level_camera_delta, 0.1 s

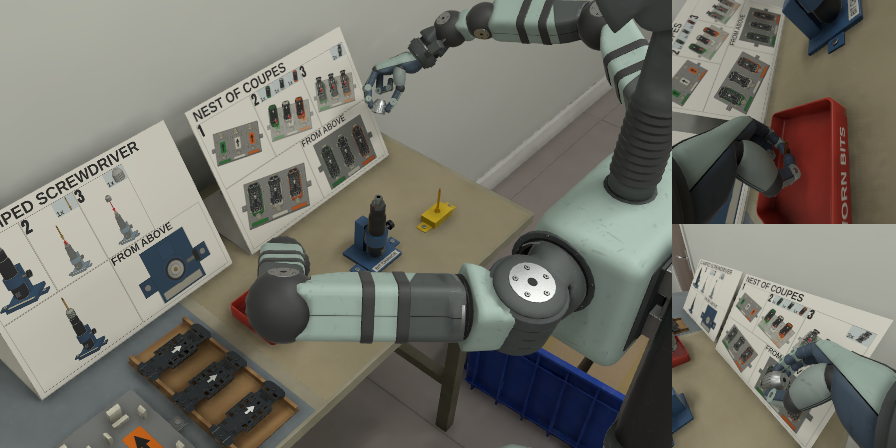R 93 919 1333, -25 77 -59, -93 -1 38, 21, tips 12 22 104, 20 55 105, 5 55 106, -8 37 47. L -99 1094 978, -16 99 -3, 13 -1 -99, 0, tips 16 -31 91, 16 -45 92, 5 -37 56, -8 -35 50. Base. Camera 1114, 0 68 73, 100 -1 0

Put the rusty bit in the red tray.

R500500500500500500485t501512497i499494498m500493497r500500500 L499503500500500500501m500500499r500500499 B500500500
